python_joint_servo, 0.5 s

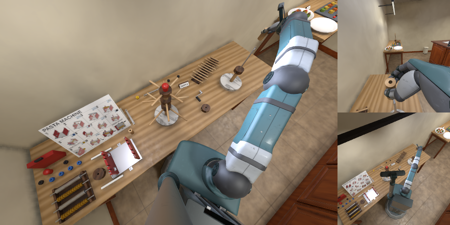R joints 2 55 41 29 59, 907 8 1320, 50 50 -71, 71 -71 0, 23, tips 16 27 124, 24 64 126, 7 65 125. Torso joints 807. Base. Camera -3 200 1737, 38 19 -90, 45 -89 0
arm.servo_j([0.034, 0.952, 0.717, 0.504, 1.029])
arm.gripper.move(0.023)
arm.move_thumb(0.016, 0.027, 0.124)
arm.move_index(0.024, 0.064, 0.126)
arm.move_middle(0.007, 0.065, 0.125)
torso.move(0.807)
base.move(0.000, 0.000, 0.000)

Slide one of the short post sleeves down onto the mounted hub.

arm.servo_j([0.034, 0.959, 0.706, 0.508, 1.030])
arm.gripper.move(0.008)
arm.move_thumb(0.017, 0.039, 0.121)
arm.move_index(0.023, 0.059, 0.124)
arm.move_middle(0.006, 0.060, 0.123)
base.move(0.014, 0.000, -0.006)
